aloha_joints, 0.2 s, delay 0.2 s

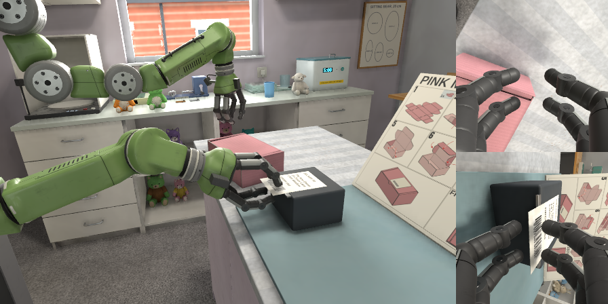R joints -16 -33 47 87 -6 -45 31, 591 -105 936, 90 5 -42, 42 2 91, 20, tips 19 -18 147, 18 18 147, -18 18 147, -18 -18 147. L joints 12 12 60 43 47 -137 -100, 600 325 979, 12 10 -99, 74 65 16, 25, tips 19 20 147, 18 -21 146, -18 -21 147, -18 21 147. Torso joints 725. Base. Camera 434 -600 1208, 15 92 -35, 98 -17 -5
[0.204, 0.218, 1.041, 0.756, 0.825, -2.395, -1.747, 0.20, 0.019, 0.020, 0.147, 0.018, -0.021, 0.146, -0.018, -0.021, 0.147, -0.018, 0.021, 0.147, -0.274, -0.571, 0.828, 1.519, -0.113, -0.786, 0.549, 0.16, 0.019, -0.018, 0.147, 0.018, 0.018, 0.147, -0.018, 0.018, 0.147, -0.018, -0.018, 0.147, 0.725, 0.000, 0.000, 0.000]

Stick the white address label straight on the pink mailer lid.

[0.204, 0.218, 1.040, 0.756, 0.825, -2.395, -1.747, 0.20, 0.019, 0.020, 0.147, 0.018, -0.020, 0.147, -0.018, -0.021, 0.147, -0.018, 0.021, 0.146, -0.274, -0.571, 0.829, 1.519, -0.113, -0.786, 0.549, 0.06, 0.019, -0.011, 0.147, 0.018, 0.011, 0.147, -0.018, 0.010, 0.147, -0.018, -0.011, 0.147, 0.725, 0.000, 0.000, 0.000]
